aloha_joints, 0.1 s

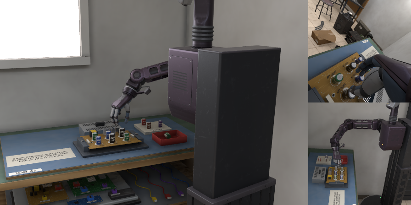R joints 87 24 -105 82 120 -47 -52, 499 29 117, -1 0 -100, -8 100 0, 32, tips 13 17 105, 20 62 106, 5 62 106, -8 34 55, -18 33 49. Torso joints 731. Base. Camera -791 756 566, 80 -55 -24, -57 -82 1
[1.524, 0.418, -1.840, 1.425, 2.094, -0.813, -0.914, 0.40, 0.013, 0.017, 0.105, 0.020, 0.062, 0.106, 0.005, 0.062, 0.106, -0.008, 0.034, 0.055, -0.018, 0.033, 0.049, 0.731, 0.000, 0.000, 0.000]

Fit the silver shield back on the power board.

[1.604, 0.400, -1.967, 1.453, 1.993, -0.608, -0.549, 0.40, 0.012, 0.017, 0.105, 0.020, 0.062, 0.106, 0.005, 0.062, 0.106, -0.008, 0.034, 0.056, -0.018, 0.033, 0.049, 0.730, 0.000, 0.000, 0.000]
